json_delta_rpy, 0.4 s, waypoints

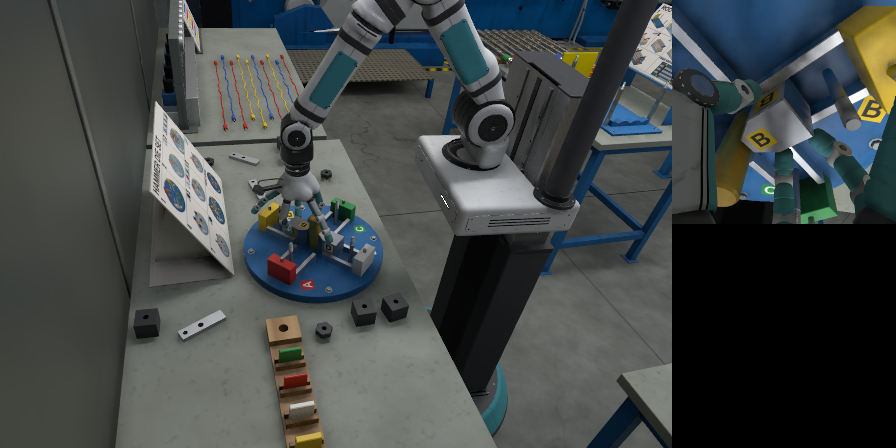R 482 1 73, -5 4 -100, -64 -77 0, 54, tips 0 -42 146, 111 -36 130, 18 25 146, -18 25 147, -112 -37 129. Base. Camera 602 956 835, -17 -76 -62, -98 16 8

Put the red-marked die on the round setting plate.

{"arm": {"position": {"x": -1.9, "y": -17.1, "z": 39.4}, "rotation": {"roll": -0.1, "pitch": 0.0, "yaw": 0.8}, "grip": 0.42, "thumb": {"thumb_x": 0.0, "thumb_y": 0.6, "thumb_z": 0.5}, "index": {"index_x": 2.0, "index_y": 0.0, "index_z": -0.9}, "middle": {"middle_x": 6.0, "middle_y": 8.5, "middle_z": 1.0}, "ring": {"ring_x": -6.0, "ring_y": 8.5, "ring_z": 0.0}, "little": {"little_x": -0.2, "little_y": -0.2, "little_z": -0.3}}, "base": {"forward": 0.0, "left": -0.2, "turn_left": 0.0}}
